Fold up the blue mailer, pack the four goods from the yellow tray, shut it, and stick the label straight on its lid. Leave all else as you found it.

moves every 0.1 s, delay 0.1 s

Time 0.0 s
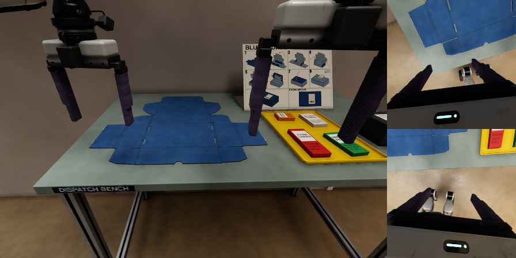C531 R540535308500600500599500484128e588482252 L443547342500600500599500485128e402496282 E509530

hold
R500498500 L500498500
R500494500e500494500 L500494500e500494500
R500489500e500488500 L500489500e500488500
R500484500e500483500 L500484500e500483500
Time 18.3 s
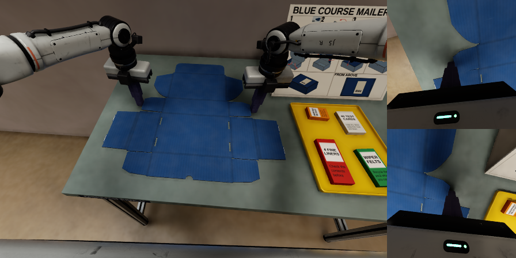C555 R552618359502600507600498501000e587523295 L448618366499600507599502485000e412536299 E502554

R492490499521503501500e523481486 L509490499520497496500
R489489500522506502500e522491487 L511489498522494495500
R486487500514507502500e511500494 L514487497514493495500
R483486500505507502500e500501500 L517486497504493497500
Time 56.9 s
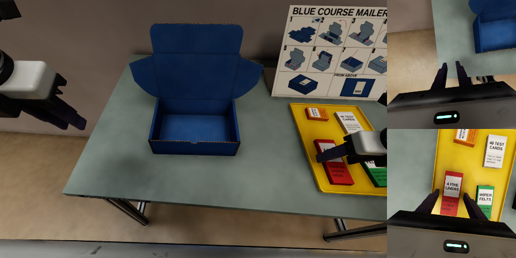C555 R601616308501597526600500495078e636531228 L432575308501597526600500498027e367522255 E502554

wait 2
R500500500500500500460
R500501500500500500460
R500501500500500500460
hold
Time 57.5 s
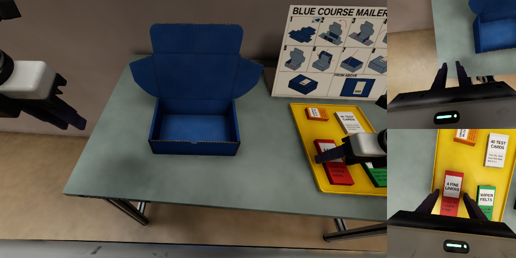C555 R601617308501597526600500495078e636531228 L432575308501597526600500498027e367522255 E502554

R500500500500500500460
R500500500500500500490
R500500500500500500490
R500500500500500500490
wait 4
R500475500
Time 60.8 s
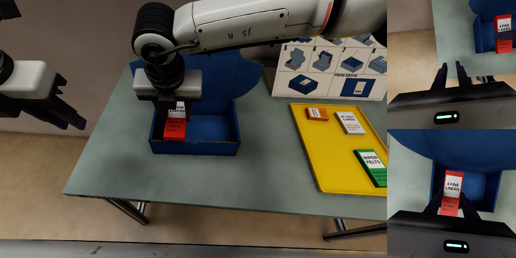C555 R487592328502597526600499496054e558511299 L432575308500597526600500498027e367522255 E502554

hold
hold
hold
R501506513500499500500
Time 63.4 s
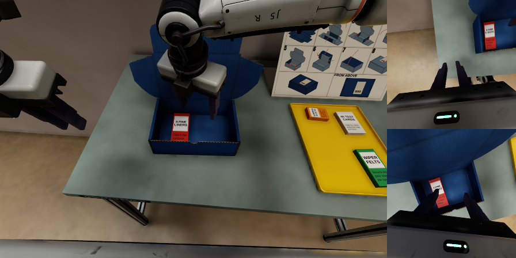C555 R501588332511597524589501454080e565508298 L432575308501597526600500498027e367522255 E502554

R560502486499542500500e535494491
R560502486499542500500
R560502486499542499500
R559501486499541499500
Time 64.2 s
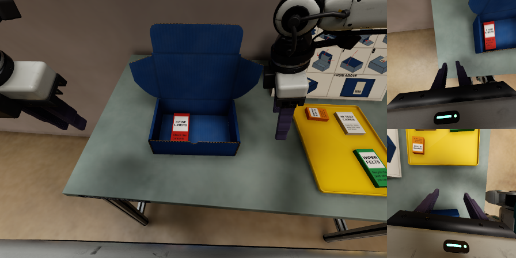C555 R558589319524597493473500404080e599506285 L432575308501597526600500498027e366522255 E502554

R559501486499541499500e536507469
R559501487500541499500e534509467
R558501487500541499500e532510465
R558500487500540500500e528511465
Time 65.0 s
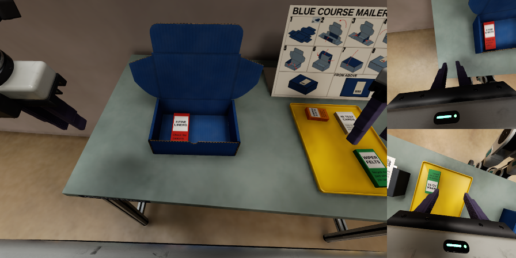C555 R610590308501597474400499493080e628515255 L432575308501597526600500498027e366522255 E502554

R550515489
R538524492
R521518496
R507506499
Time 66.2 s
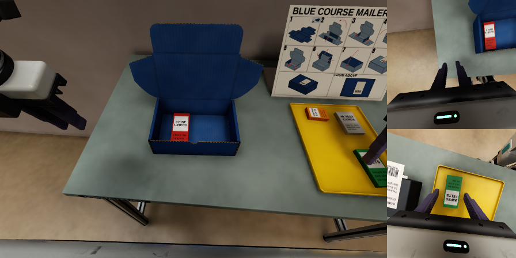C555 R630612304501596474400500496080e631525250 L432575308501597526600500498027e367522255 E502554

R500514500
R500507500
hold
R500500500
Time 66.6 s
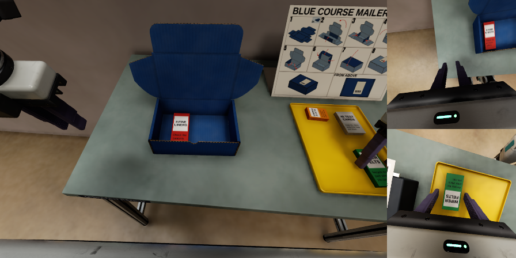C555 R630617305501597474400500496080e631526251 L432575308501597526600500498027e367522255 E502554

R500500500500500500460
R500500500500500500460
R500500500500500500460
R500500500500500500460
R500500500500500500460
R500500500500500500490
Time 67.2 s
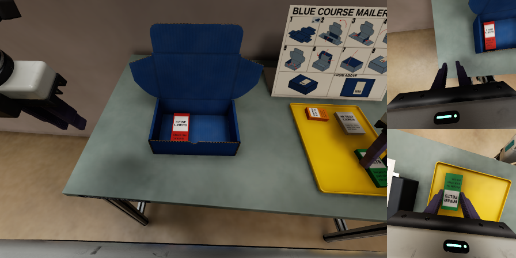C555 R630617305501597474400500496053e631526252 L432575308501597526600500498027e367522255 E502554

R500500500500500500490
R500500500500500500490
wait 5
R499476500500482500500
R496453501500464500500
R481452504500458500500
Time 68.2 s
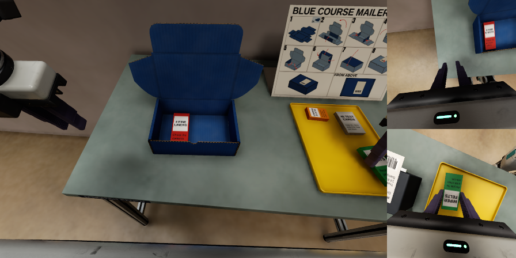C555 R630610305506597475403500477052e631526250 L432575308500597526600500498027e366522255 E502554

R465464507499458500500
R455477511499458499500e494488513
R448488513500458500500e491487519
R445494513500458501500
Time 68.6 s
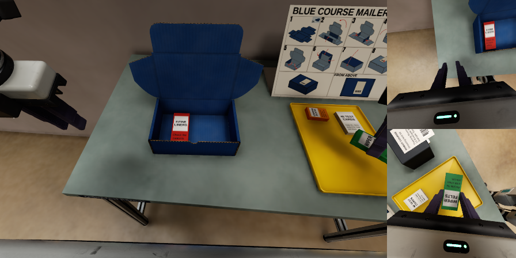C555 R614596309521596484437501422052e631521250 L432575308500597526600500498027e367522255 E502554

R445496512499458501500
R445496513499458501500
R445496513500459501500
R445496513500459501500e482489525
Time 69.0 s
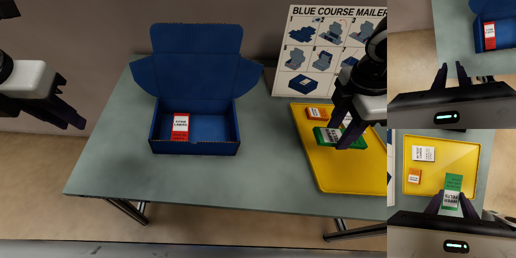C555 R589594314527596499498500400052e625516261 L432575308500597526600500498027e367522255 E502554

R446496513500458501500e479488525
R446496513500458501500
R445496513500459501500
R445496513500459501500
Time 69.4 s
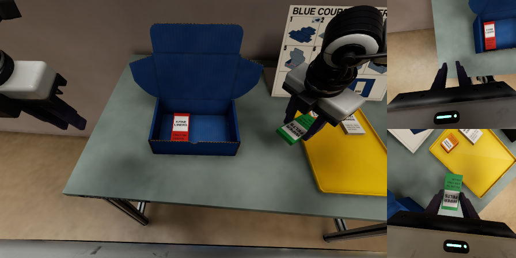C555 R565592320522596515559500419052e616512273 L432575308500597526600500498027e367522255 E502554

R445496513500458501500
R446496513500458501500e478496518
R446496513500460501500e475496518
R444495514501468501500e470497520
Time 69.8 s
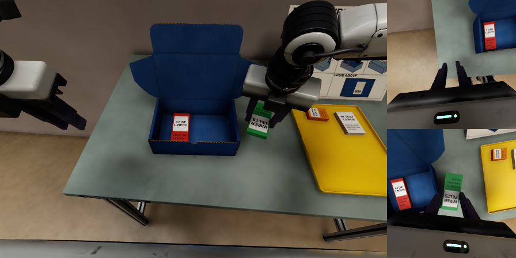C555 R540591325508597524596500471052e605510283 L432575308500597526600500498027e367522255 E502554

R445497513501479500500
R447503512500490500500
R454509511500497501500
R473507507
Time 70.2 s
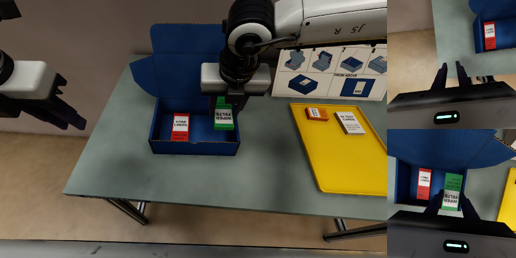C555 R516591331501597525600499498052e588510292 L432575308500597526600500498027e367522255 E502554

R492503502
hold
hold
hold
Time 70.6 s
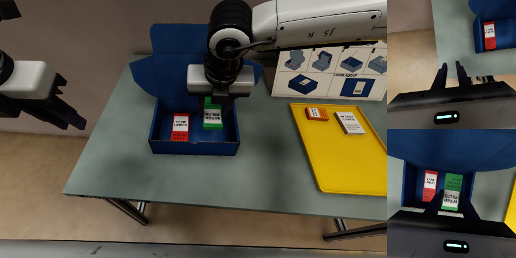C554 R511592332500597526600500498052e582512295 L432575308500597526600500498027e366522255 E502554

hold
R500520501
R500541501
R500549502
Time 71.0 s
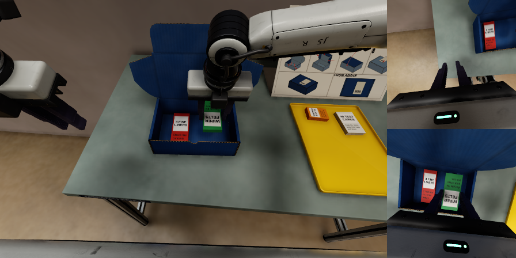C554 R511599332501597526600500498052e582513296 L432575308501597526600500498027e367522255 E502554

R499545502
R499533500
R500520500500499500518e495507502
R501509500e497502501
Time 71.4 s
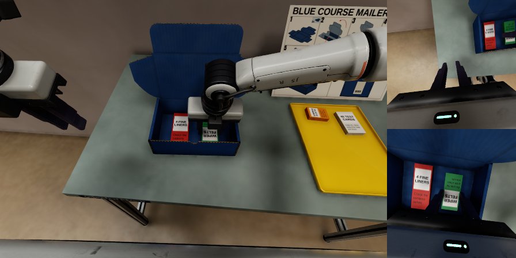C555 R511616332500597526600500498052e579524298 L432575308500597526600500498027e367522255 E502554

hold
hold
hold
hold
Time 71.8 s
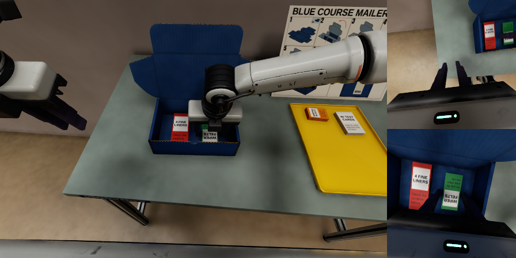C555 R511617332501597525600500498070e579524298 L432575308501597526600500498027e367522255 E502554

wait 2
R500475500500500500514
R501450500501502500500
R504443498500510501500
R510449495499520503500
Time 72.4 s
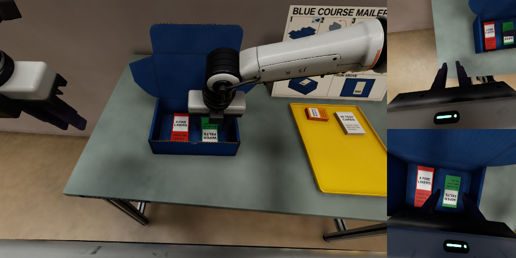C555 R511606332501596526600500497070e581518297 L432575308501597526600500498027e367522255 E502554

R524462491500530504500
R537475486500538504500e525483485
R545488485500541505500e530489483
R549498487499541505500e535497481
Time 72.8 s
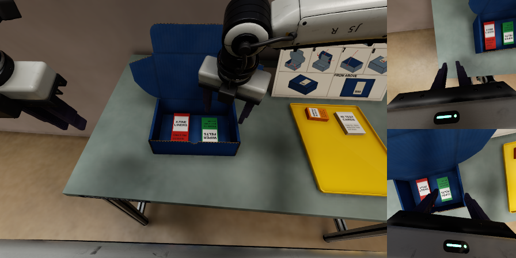C555 R519590329505597525593505462084e589509292 L432575308501597526600500498027e367523255 E502554

R550502491499541505500
R551502496500541505500
R551501501500540505500
R551502505499540505500
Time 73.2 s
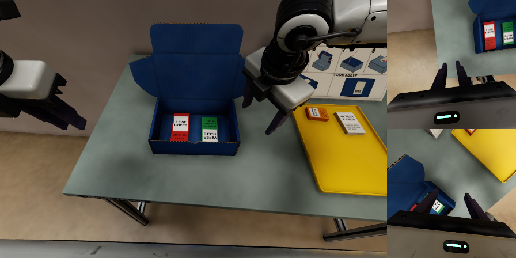C555 R541588325511597520551512415084e604509283 L432575308501597526600500498027e366522255 E502554

R551502508499541505500e522504480
R550502509500541504500
R550501510500540504500
R550501511500540505500
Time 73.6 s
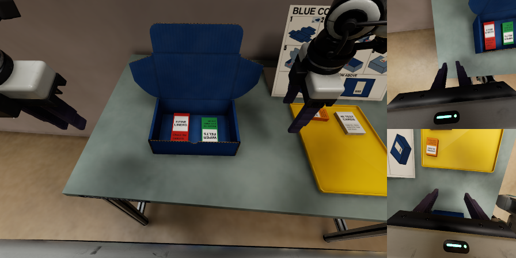C555 R566589328513599510482513403084e615512273 L432575308501597526600500498027e367522255 E502554

R550501511500540505500
R550501511500540505500
R550501512501540504500
R549501513501540504500e505502493
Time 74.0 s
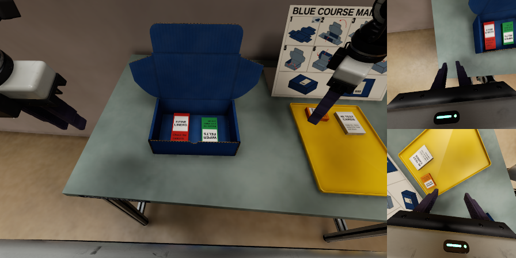C555 R589589333508600503427508432084e622516266 L432575308501597526600500498027e367522255 E502554

R549501514500540504500
R550501514500538504500
R551502514500527503500
R552505514501514501500
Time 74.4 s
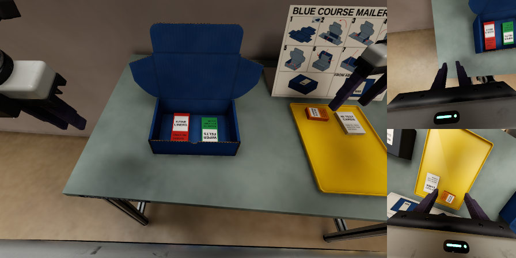C555 R611590339501600499401501488084e623518265 L432575308501597526600500498027e367522255 E502554

R545516513501505500500
R535526510
R519519506
hold
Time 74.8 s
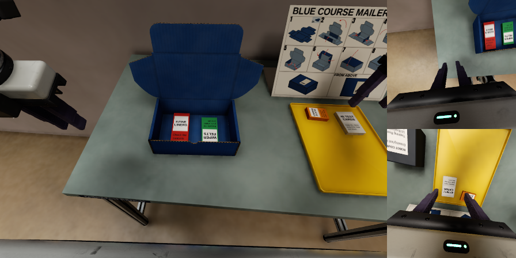C555 R631596344499600499400499502084e620522270 L432575308501597526600500498027e367522255 E502554

R499500501
hold
hold
hold
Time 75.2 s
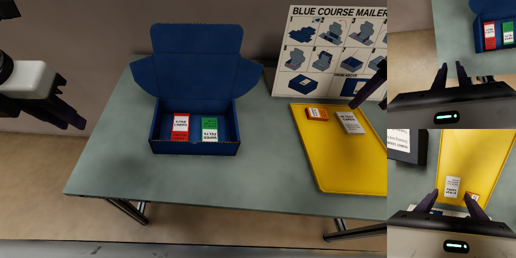C554 R632598344499600500400499501084e620523271 L432575308501597526600500498027e367522255 E502554

R499514501
R498527500
R498533500
R499531500
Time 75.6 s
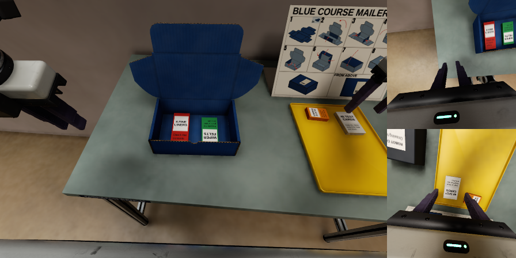C554 R632604345500600500400500501084e620525271 L432575308501597526600500498027e367522255 E502554

R500527500
R500522500
R500513500
R500506500
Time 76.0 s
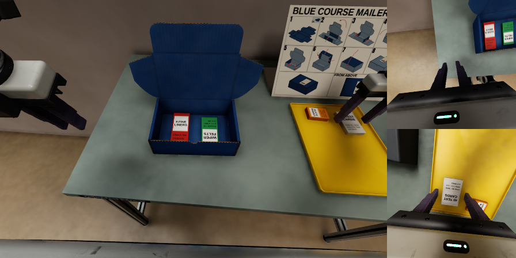C555 R632616345500600500400500501084e618531273 L432575308501597526600500498027e367522255 E502554

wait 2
R500500500500500500460
R500500500500500500460
R500501500500500500460
hold
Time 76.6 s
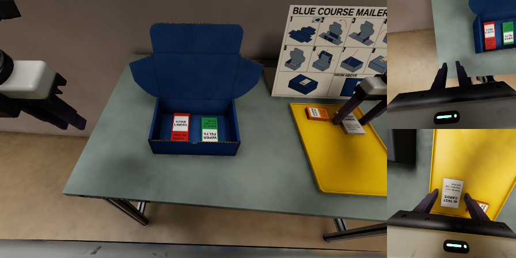C555 R632618345500600500400500501084e618532273 L432575308501597526600500498027e367522255 E502554

hold
R500499500500500500460
R500499500500500500490
R500500500500500500490
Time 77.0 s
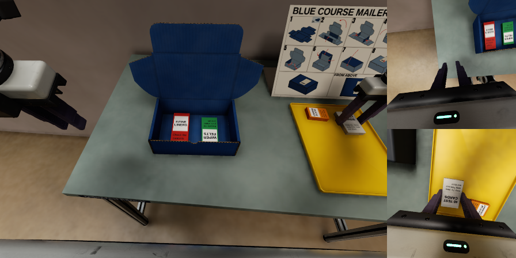C555 R632618344500600500400500501057e618532273 L432575308501597526600500498027e367522255 E502554

R500500500500500500490
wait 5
R500474500500484500500
R498449500500468500500e505476493
R491442496500464500500e506471490
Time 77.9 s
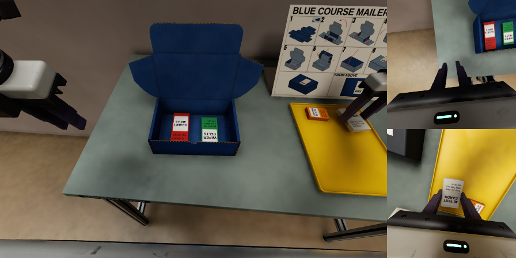C555 R632610345500600500401500483057e619530272 L432575308500597526600500498027e366522255 E502554

R481449492499464500500e507478486
R466466487499464500500e509486484
R452482483499464500500
R445492481499464500500
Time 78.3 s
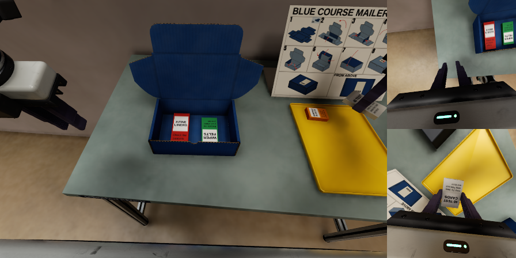C555 R620592340501600501426501433057e623520266 L432575308501597526600500498027e366522255 E502554

R443497482499464501500
R442500485499464501500
R441501487499464501500
R441500489499463501500e490495514
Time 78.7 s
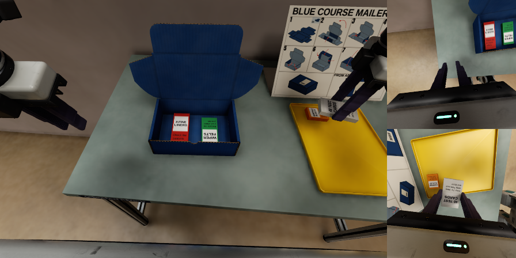C555 R595590333501600501473501404057e624519263 L432575308500597526600500498027e366522255 E502554

R441500491499463501500e487493517
R441500492500464501500e483493521
R440500493500465501500
R441499495500464501500
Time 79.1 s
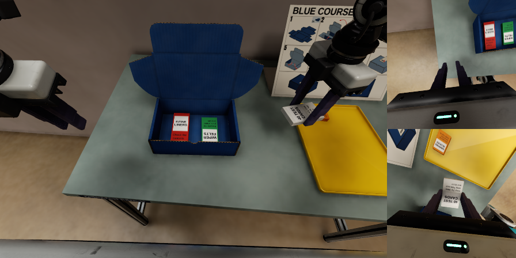C555 R569590329501600500529500404057e619516271 L432575308500597526600500498027e367522255 E502554

R441499497499464500500
R441500499500464500500
R441500500500464501500
R441499501500464501500e460497526
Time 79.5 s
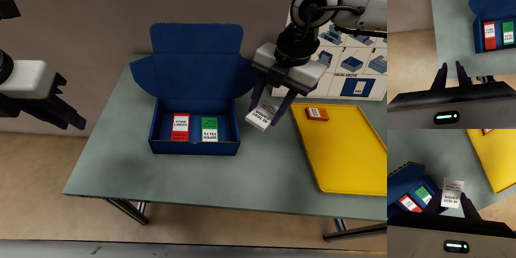C555 R542590328501600500576499435057e605515284 L432575308500597526600500498027e367522255 E502554

R441499503500464501500
R441499505500464501500
R441499507500467501500
R442500510501479500500
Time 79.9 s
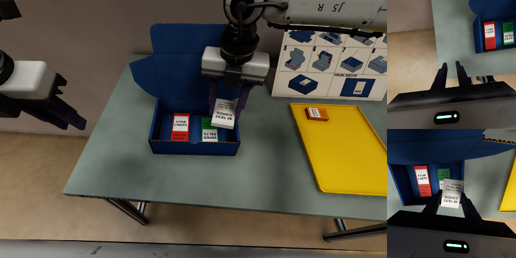C555 R516589329500600499599500485057e585515295 L432575308500597526600500498027e367522255 E502554

R443501512501492500500
R447507512
R454511511
R474508507
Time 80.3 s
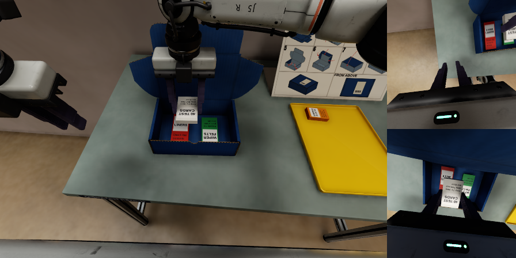C555 R491591333501600498600499499057e560518300 L432575308500597526600500498027e367522255 E502554

R493503503
R501500502
hold
R500503501
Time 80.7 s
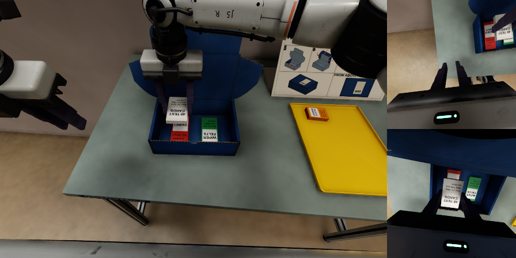C555 R487593335500600500600500498057e553520300 L432575308500597526600500498027e366522255 E502554

R500517500
R500532500
R499539501
R499537501e497515500
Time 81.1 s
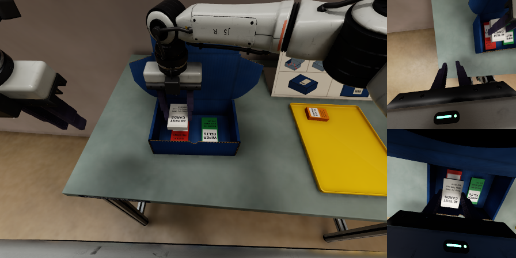C555 R487603335500600499600500498057e552524301 L432575308501597526600500498027e366522255 E502554

R500528500501500501500
R500518500501500501517
R500509500
hold
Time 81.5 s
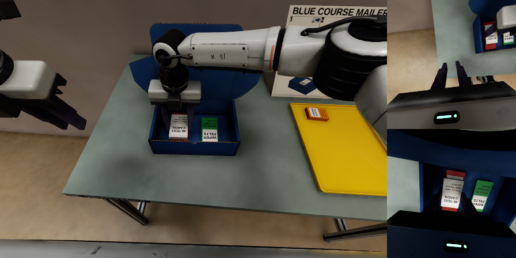C555 R486614335500600500600500498057e551530301 L432575308500597526600500498027e366522255 E502554

R500500500
hold
hold
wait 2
R500474500500500500518
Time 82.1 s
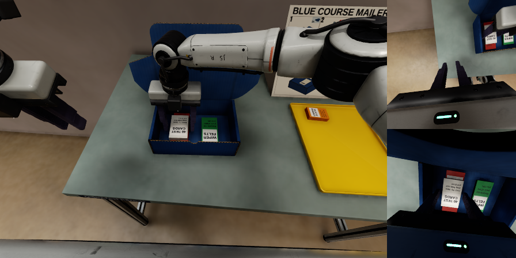C555 R486614335500600500600500498074e551530301 L432575308501597526600500498027e367522255 E502554

R502449500
R512443498501501500500
R524452495502501499500
R540470493503501499500
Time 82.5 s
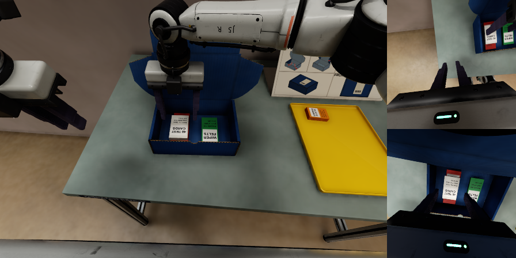C554 R489597335500600501600500497092e556521301 L432575308501597526600500498027e367522255 E502554

R552488490503502500500
R559498489503502500500
R560500490503501499500
R560501490503501499500
